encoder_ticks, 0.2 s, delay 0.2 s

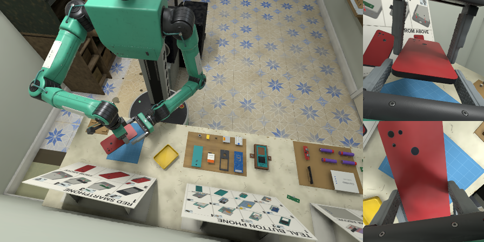R joints 71 14 -76 93 -108 100 118, 557 21 947, 0 0 -100, -68 -73 0, 77. L joints -4 14 -23 117 -125 23 -41, 538 36 919, 73 -68 0, -68 -73 0, 98. Torso joints 659. Base. Camera 877 368 1751, -48 -8 -88, -14 99 -2
2860,2209,1186,3111,823,3184,3393,77,2006,2211,1790,3375,627,2307,1585,98,659,0,0,2048

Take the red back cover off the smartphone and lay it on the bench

2860,2209,1186,3112,823,3185,3394,60,2038,2168,1789,3344,596,2326,1592,84,659,0,0,2048
